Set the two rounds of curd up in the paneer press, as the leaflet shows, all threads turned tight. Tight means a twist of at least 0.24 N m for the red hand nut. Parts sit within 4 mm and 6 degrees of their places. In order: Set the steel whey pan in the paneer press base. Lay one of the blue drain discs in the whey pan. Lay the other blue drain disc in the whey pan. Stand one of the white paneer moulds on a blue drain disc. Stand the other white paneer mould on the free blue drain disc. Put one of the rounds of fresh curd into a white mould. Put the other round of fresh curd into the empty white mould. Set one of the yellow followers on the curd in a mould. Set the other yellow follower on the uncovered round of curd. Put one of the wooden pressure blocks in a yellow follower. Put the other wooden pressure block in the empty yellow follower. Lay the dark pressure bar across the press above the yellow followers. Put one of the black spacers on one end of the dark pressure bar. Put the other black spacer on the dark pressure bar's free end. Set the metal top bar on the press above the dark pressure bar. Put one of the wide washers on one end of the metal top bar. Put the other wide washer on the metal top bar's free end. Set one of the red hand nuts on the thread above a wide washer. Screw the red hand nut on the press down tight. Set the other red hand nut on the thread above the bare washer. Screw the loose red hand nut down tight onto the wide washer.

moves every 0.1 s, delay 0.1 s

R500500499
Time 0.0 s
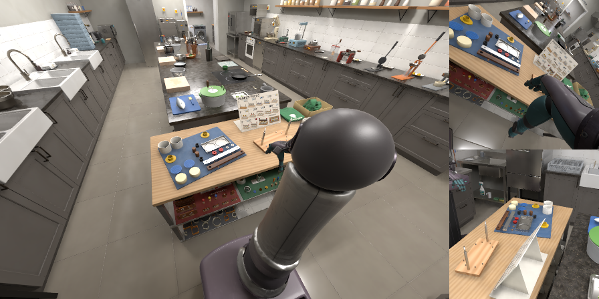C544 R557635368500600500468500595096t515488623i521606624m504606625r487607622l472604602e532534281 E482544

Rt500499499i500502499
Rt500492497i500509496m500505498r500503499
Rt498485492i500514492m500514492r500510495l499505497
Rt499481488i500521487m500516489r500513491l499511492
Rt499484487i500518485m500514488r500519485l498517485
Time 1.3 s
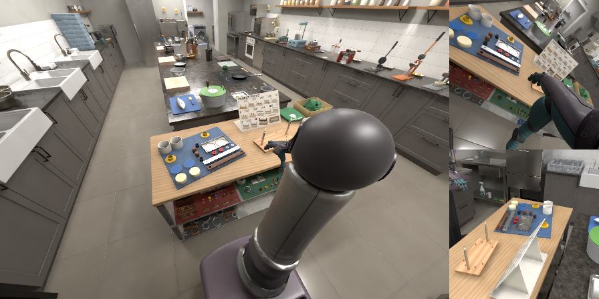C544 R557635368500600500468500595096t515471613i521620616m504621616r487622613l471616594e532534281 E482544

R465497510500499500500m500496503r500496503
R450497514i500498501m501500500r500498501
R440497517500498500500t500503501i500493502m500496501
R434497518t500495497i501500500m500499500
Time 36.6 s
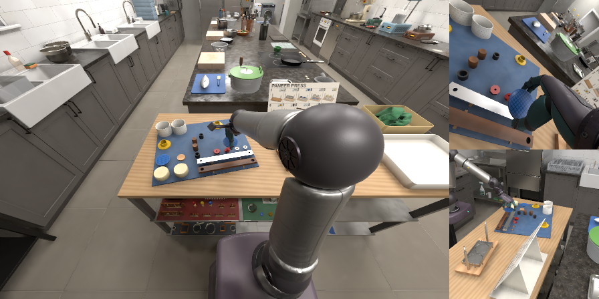C548 R507631379500600500490500600068t515505624i524588625m506588625r490542556l478542551e529533278 E500548

R571478499500519499500
R571478500500519499500
R572478499500519499500
R572478500500519500500
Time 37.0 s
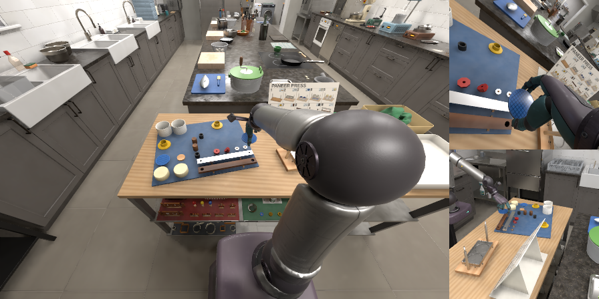C548 R530624380500600500511500599068t515505624i524588625m506588625r490542556l478542551e532532273 E500548

R572478499500519500500
R572478499500519500500
R572478499500519500500
R572479499500519500500
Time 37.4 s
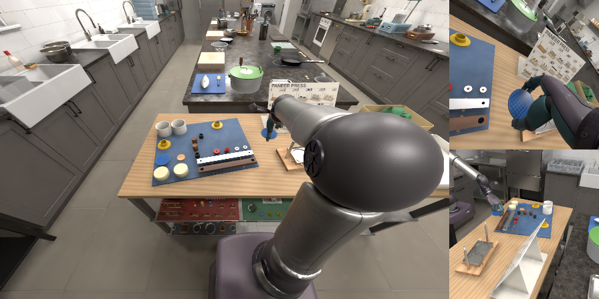C548 R552617380499600500532500595068t515505624i524588625m506588625r490542556l478542551e534532272 E500548

R572480499500519500500
R572483499500519499500
R573486500500519499500
R571495499500520499500
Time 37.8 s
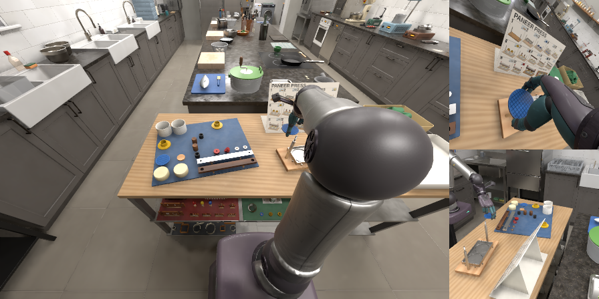C548 R572611380499600500549500587068t515505624i524588625m506588625r490542556l478542551e535533275 E500548

R568506499500521500500
R556522499500520500500
R538540499500517500500
R521555499500514499500
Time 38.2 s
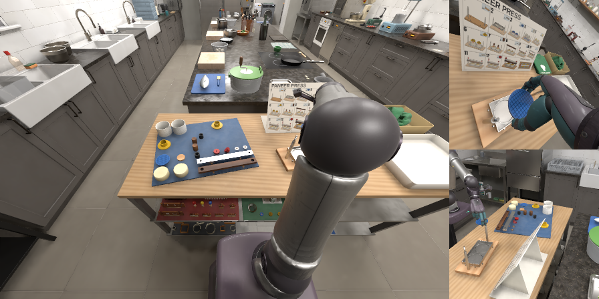C548 R597611380499600500569501573068t515505624i524588625m506588625r490542556l478542551e537535285 E500548

R509566498500511499500
R503568498
R501566498
R500556499
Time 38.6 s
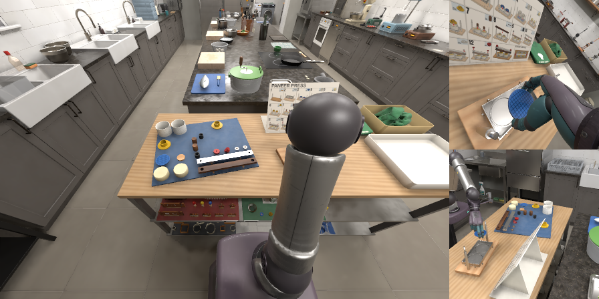C548 R602630380500600499578501563068t515505624i524588625m506588625r490542556l478542551e536540296 E500548

R500542498500501500500
R500526499
R500513499
hold
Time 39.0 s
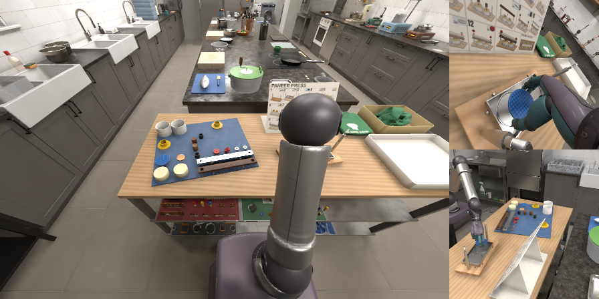C548 R602646380500600499579501562068t515505624i524588625m506588625r490542556l478542551e537544304 E500548

hold
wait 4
R499500499
hold
hold
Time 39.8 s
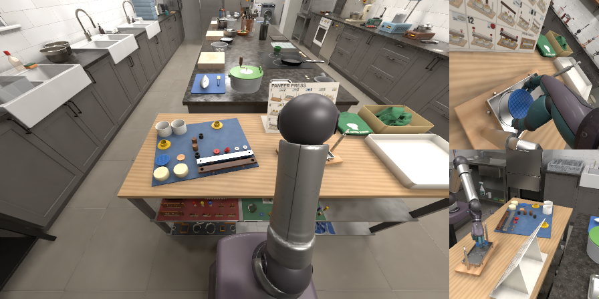C548 R602647380500600500579500562068t515505624i524588625m506588625r490542556l478542551e537544305 E500548

hold
R500503498
R500507498
R500512498
R500516498
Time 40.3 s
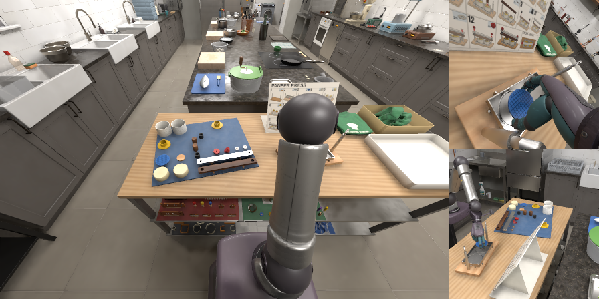C548 R602648380500600499579500562068t515505624i524588625m506588625r490542556l478542551e536545305 E500548

R500516498
R500514498
R500508499
Rt501514500i499493500m500493500r500501500
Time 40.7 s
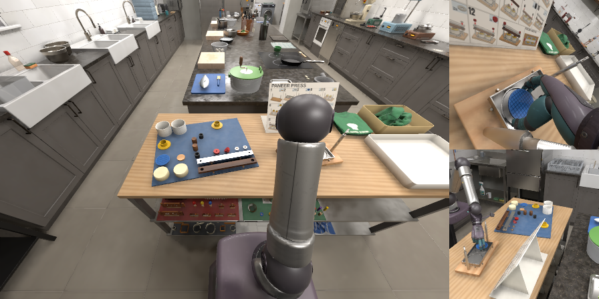C548 R602653380500600499579501562068t515505624i524588625m506588625r490542556l478542551e537546308 E500548

Rt500505500i500498500m500498500
Rt500499500i500501500m500501500r500499500
Rt500497500i500503500m500503500r500499500
Rt500496500i500506500m500505500
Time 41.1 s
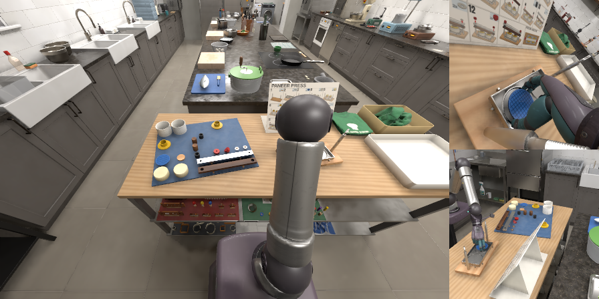C548 R602654380500600500579500562070t515503624i524588625m506589625r490543556l478542551e537547309 E500548

Ri500505500
hold
Ri500505500m500504500
Ri500506500
Rm500505500
Rt501497500i501507499
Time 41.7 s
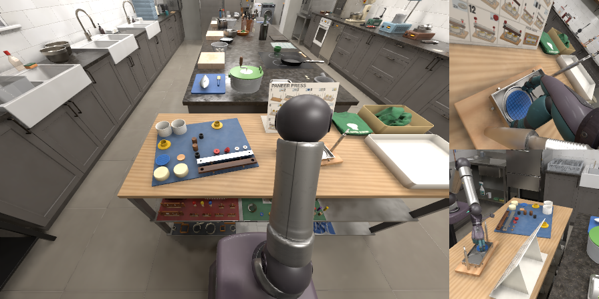C548 R602654380500600500579500562075t515501624i523590626m506592625r490542556l478542551e537547309 E500548

Ri501508499
Ri501508498m500505500
Ri501509498
Rt500496499i501509498m500506500
Ri501509498
Rt500495499i501509498
Ri501510499
R501494499i500499501m499507500
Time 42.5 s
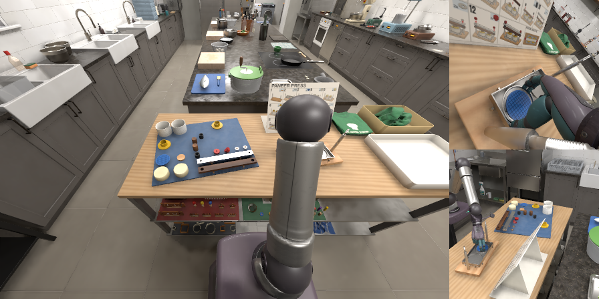C548 R602654380500600500579500562079t515500624i524597624m506592625r490542556l478542551e537547309 E500548

R501485499t501496499i499494501
R500468499
R500452499t501498500m500497500
R500437499t500502501i500499501m501495501r500499502l500499503
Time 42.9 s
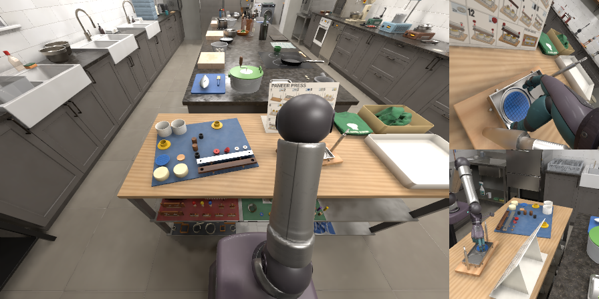C548 R602651380500600499579500562085t515497624i523595625m505599625r490542556l478542551e536545306 E500548

R500430498t500503501r500499506
R498425498m501498500r500500505l501497504
R493426498500499500500t500499500i500502500m500502500r500500503l501498503
R477435498500494500500r500500502l501499503
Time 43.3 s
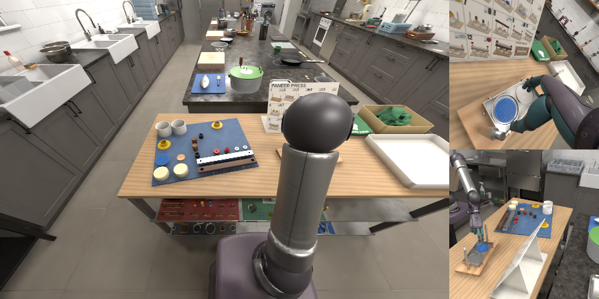C548 R602630380500600500579500562080t515498624i523594626m506594626r490541561l478540555e535539296 E500548

R461448498500489500500m500502500r500500502
R444467497500485500500r500500502l500500502
R433484497500483500500r500500502l500500502
R427499497500482500500r500500502
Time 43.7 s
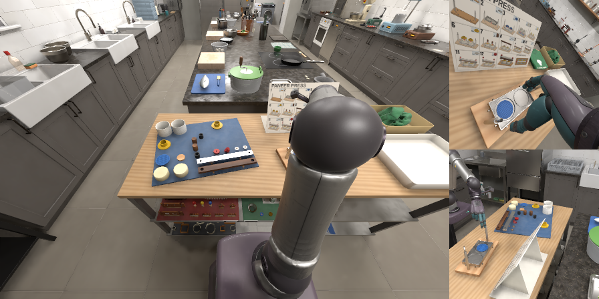C548 R592612380500600500573500569084t515497624i523596625m506596626r490541564l479539558e533535284 E500548

R425508497500482500500
R426513496500483501500
R426515496500483501500
R426516496500483501500
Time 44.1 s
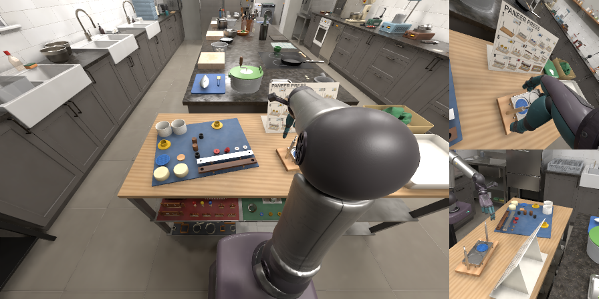C548 R568613379501600500558500581084t515497624i523596625m506596626r490541566l479539559e532532274 E500548

R425516497500482500500
R425516497500481500500
R425516497500481500500
R426516496500481501500
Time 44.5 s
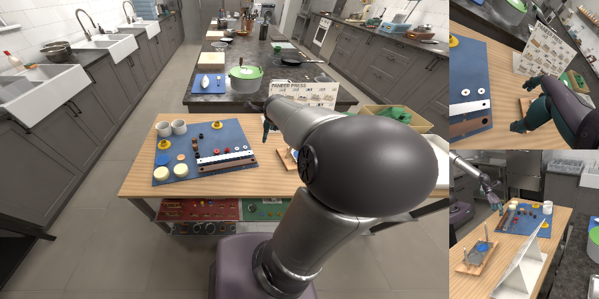C548 R547617378500600500544500590084t515497624i523596625m506596626r490541566l479539559e531532270 E500548

R426516496500481501500
R426516496500480501500
R426516497500480500500
R427516497500480500500
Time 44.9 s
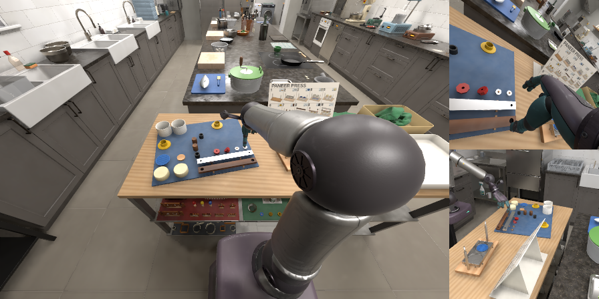C548 R521623377500600500521500598084t515497624i523596625m506596626r490541566l479539559e529532271 E500548

R426516497500481501500e481505514
R426516496500481501500
R426516496500481501500
R426516496500481500500
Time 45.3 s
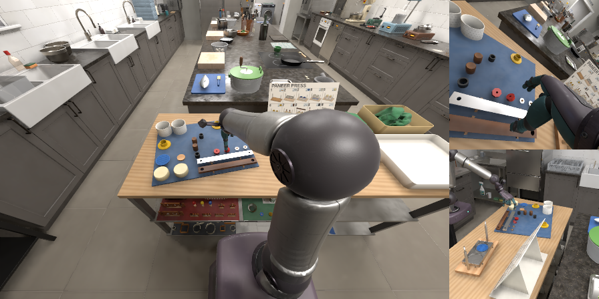C548 R500628377500600500502500600084t515497624i523596625m506596626r490541566l479539559e524534276 E500548

R427516497501481500500
R427516497501481501500
R427516496500481501500
R427516497500482501500
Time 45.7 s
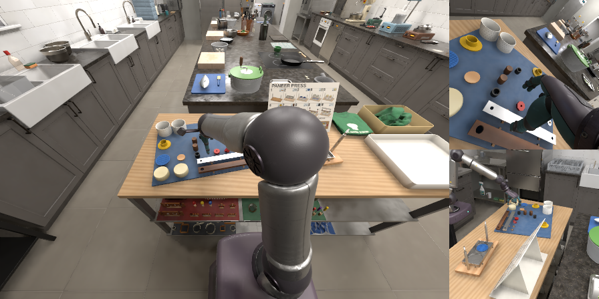C548 R473634376501600500479500598084t515497624i523596625m506596626r490541566l479539559e517537282 E500548

R427516497500483501500
R426516497500484501500
R426516496500484501500
R427517496501485501500
